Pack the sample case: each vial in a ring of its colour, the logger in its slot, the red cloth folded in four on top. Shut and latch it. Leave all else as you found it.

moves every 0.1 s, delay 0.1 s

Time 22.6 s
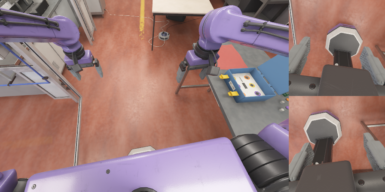C560 R549596326500600500598500518094e619543280 L435608338500600500598500518094e425511265 E490560

B512499491
hold
B505499499
B511499499
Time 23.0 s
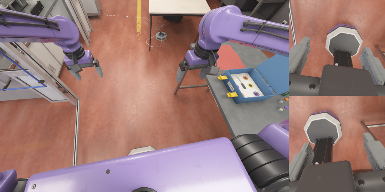C560 R549596327500600500598500518094e620542280 L435608338500600500598500518094e425511265 E490560

B524499498
B535500503
B546500508
B555501509
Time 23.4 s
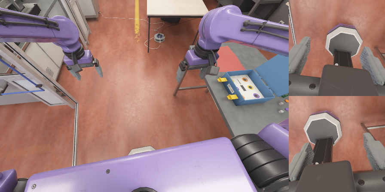C560 R549596327500600501598500518094e619543280 L435607339500600501598500518094e425512265 E490560

B562501508
B567501508
L500500499 B570501506
B572502505
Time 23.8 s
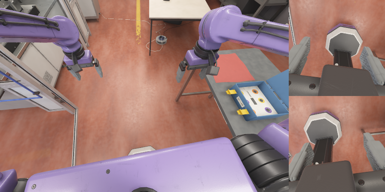C560 R549596327500600500598500518094e620543278 L435608338500600500598500518094e426511263 E490560

B571502505
B569502503
B564502501
B557501500
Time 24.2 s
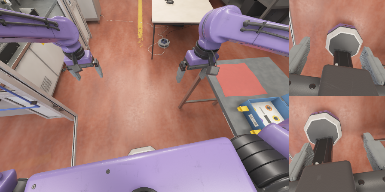C560 R549596327500600500598500518094e620542280 L435608338500600500598500518094e425511265 E490560

B547501499
B537501499
B527501500
B515501498
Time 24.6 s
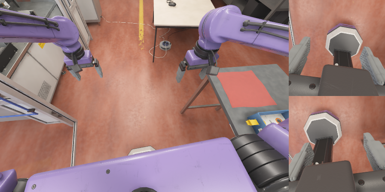C560 R549596327500600500598500518094e619542280 L435608338500600500598500518094e425511265 E490560

B506501496
B502501491
B503501485
B505501476
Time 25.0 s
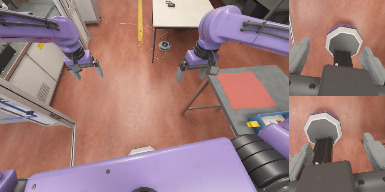C560 R549596327500600500598500518094e619543282 L435608338500600500598500518094e425511266 E490560

L501501503 B508501469
R500501502 B511501461
B513501454
R501500499 B515501446
